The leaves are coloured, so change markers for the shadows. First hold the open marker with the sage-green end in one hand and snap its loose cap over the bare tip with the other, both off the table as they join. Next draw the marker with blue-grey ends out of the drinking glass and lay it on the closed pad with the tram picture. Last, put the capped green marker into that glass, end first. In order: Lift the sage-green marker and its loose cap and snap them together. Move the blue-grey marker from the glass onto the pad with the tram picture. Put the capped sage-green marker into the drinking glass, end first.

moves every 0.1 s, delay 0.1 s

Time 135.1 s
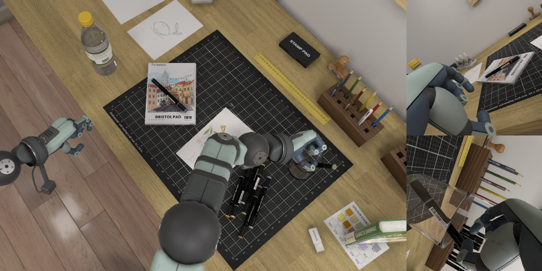C568 R568710323573553457550501587007t515525591i515550592m506538553r492536547e495643272 L432713338542588522456541420021t513484591i514438592m505464562r492466556e351643272

Rt498490501i498511500m500498506r500498506
Rt499494500m500500505r500499505
Rt500499500m500500504r500500504
hold
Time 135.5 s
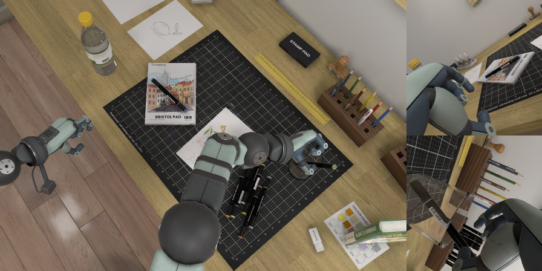C568 R568710323573553457550501587021t513515591i514561592m506536560r492534554e495643272 L432713338542588522456541420021t513484591i514438592m505464562r492466556e351643272

hold
R493494502
R486488506
R479480510
R476474512
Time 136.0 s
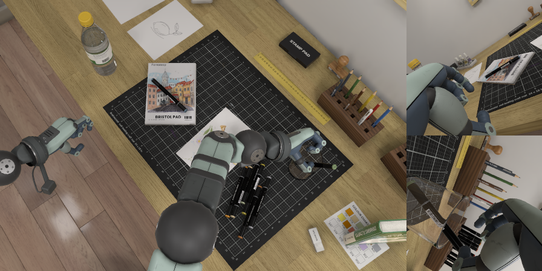C568 R565708324573553457550501587020t514516591i514562592m506536562r492534555e493642272 L432713338542588522456541420021t513484591i514438592m505464562r492466556e351643272

R477466512
R479462511
R483466508500500499500
R488477505
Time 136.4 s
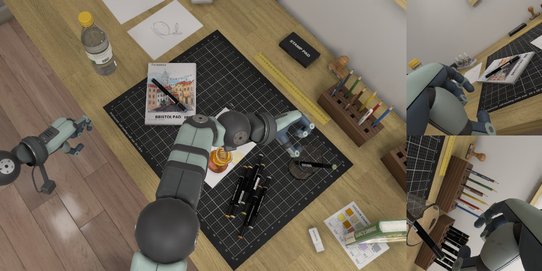C568 R556695330573553458550501587020t514516591i514562592m506536562r492534555e486638272 L432713338542588522456541420021t513484591i514438592m505464562r492466556e351643272

R494487502
hold
hold
hold
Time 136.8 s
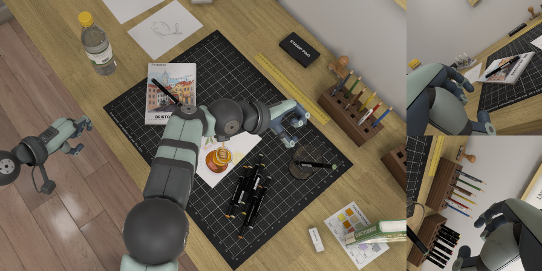C568 R553689332574553458550500587020t514516591i514562592m506536562r492534555e484636272 L432713338542588522456541420021t513484591i514438592m505464562r492466556e351643272

hold
hold
R499500498
hold
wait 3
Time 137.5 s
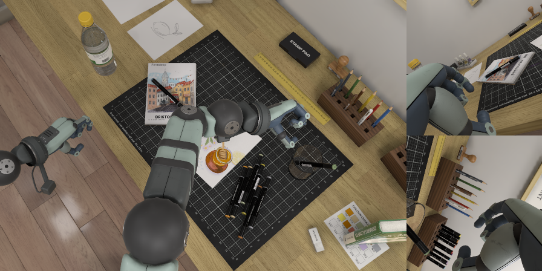C568 R553689331574553458550500587020t514516591i514562592m506536562r492534555e484636272 L432713338542588522456541420021t513484591i514438592m505464562r492466556e351643272

hold
hold
hold
hold
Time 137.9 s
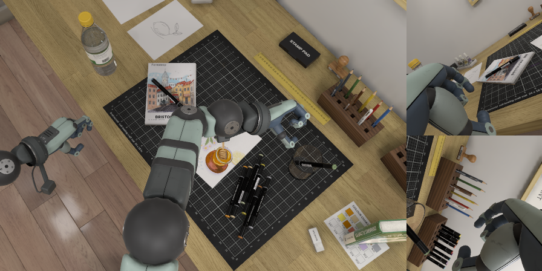C568 R553689331574553458550500587020t514516591i514562592m506536562r492534555e484636272 L432713338542588522456541420021t513484591i514438592m505464562r492466556e351643272

hold
hold
hold
hold
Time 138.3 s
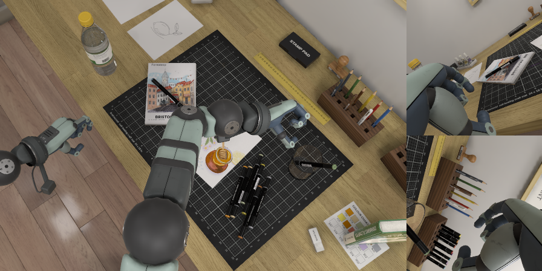C568 R553689331574553458550500587020t514516591i514562592m506536562r492534555e484636272 L432713338542588522456541420021t513484591i514438592m505464562r492466556e351643272

done
